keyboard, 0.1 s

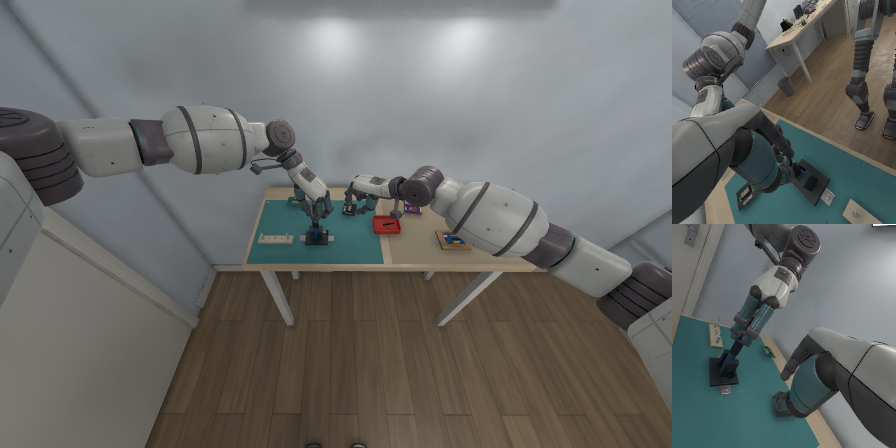R 66 533 552, -26 94 22, -72 -35 60, 11, tips 21 36 153, 23 80 155, 9 54 93. L -72 529 509, 0 100 0, -88 0 47, 13, tips 21 -39 153, 34 -70 155, 9 -75 154. Base. Head 0 49. Camera 1444, 0 75 66, 100 0 0

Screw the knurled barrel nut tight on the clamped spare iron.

L> d1 e11 x13
